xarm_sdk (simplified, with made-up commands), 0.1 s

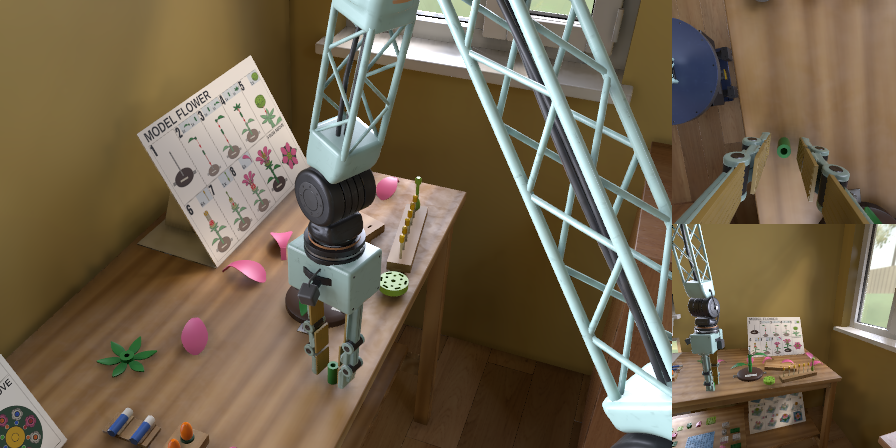R 520 -256 36, 0 0 -100, 96 -27 0, 40. Base. Camera 181 591 943, 31 -77 -57, -93 -38 1
arm.set_servo_cartesian([520.0, -256.1, 36.3, -180.0, 0.1, 74.4])
arm.set_gripper_position(192)
base.move(0.0, 0.0, 0.0)

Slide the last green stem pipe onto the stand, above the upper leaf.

arm.set_servo_cartesian([520.0, -256.1, 36.3, -180.1, 0.1, 74.4])
arm.set_gripper_position(47)
